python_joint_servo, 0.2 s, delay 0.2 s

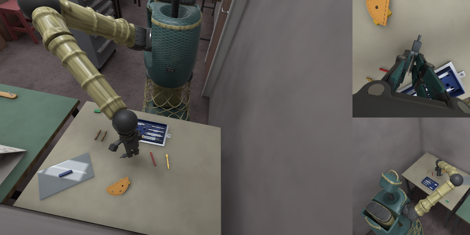R joints 130 30 40 104 120 59 112, 746 -164 73, 3 -1 -100, -88 -47 -2, 15. Torso joints 503. Base. Camera 1061 -32 776, -60 8 -80, 0 99 10
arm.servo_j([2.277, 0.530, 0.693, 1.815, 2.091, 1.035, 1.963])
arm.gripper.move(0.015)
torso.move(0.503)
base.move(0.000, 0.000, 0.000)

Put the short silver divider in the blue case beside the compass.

arm.servo_j([2.266, 0.582, 0.779, 1.912, 1.991, 1.070, 1.451])
arm.gripper.move(0.009)
